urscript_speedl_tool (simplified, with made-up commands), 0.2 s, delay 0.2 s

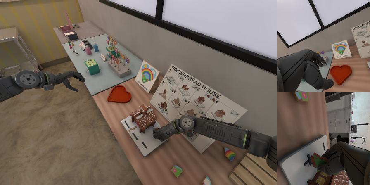R 107 640 293, -34 78 53, -72 15 -68, 3, tips 13 30 105, 18 46 106, 3 45 105, -11 41 102, -23 41 92. L -296 402 436, 39 90 18, -33 32 -88, 45, tips 12 -10 104, 18 -68 106, 4 -68 105, -10 -69 102, -23 -70 92. Base. Camera 702, 0 72 69, 100 0 0

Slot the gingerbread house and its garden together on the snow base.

right: speedl(in_tool([0.002, -0.006, -0.003, 0.00, 0.00, 0.00]), a=5)
right: rq_move(255)
right: set_thumb([0.000, 0.000, 0.000])
right: set_index([0.000, 0.000, 0.000])
right: set_middle([0.000, 0.000, 0.000])
right: set_ring([0.000, 0.000, 0.000])
right: set_little([0.000, 0.000, 0.000])
left: speedl(in_tool([0.000, 0.000, 0.000, 0.00, 0.00, 0.00]), a=5)
left: rq_move(113)
left: set_thumb([0.000, 0.000, 0.000])
left: set_index([0.000, 0.000, 0.000])
left: set_middle([0.000, 0.000, 0.000])
left: set_ring([0.000, 0.000, 0.000])
left: set_little([0.000, 0.000, 0.000])
set_base([0.000, 0.000, 0.00])
